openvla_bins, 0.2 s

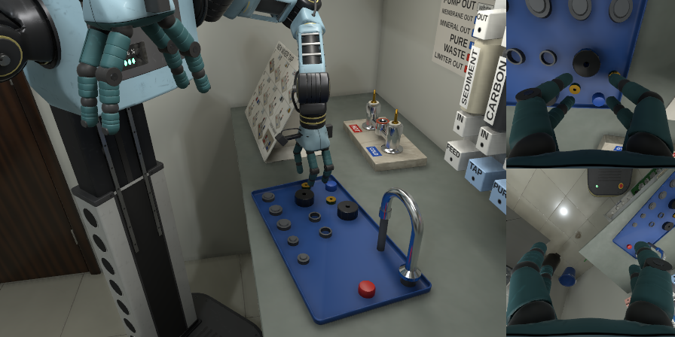R -116 -80 429, 7 86 51, 61 -44 66, 112, tips 19 -66 131, 19 66 131, -19 66 131, -19 -66 131. L 147 12 951, 7 85 51, -31 -47 83, 46, tips 18 31 131, 19 -31 131, -19 -31 131, -19 31 131. Base. Camera 586, -7 -86 -51

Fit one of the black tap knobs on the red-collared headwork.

128 128 128 128 128 128 255 128 128 128 128 128 128 128 128 128 128 128 128 122 137 129 127 129 127 106 128 128 128 128 128 128 128 128 128 128 128 128 128 128 128
